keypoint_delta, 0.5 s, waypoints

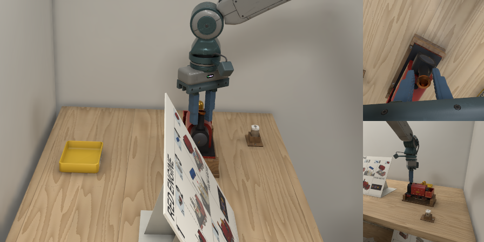R 70 545 1264, 0 100 0, -83 0 -56, 30. Camera 1499, 2 40 91, 100 -5 0

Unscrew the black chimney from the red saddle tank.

R500500501499500441501500555
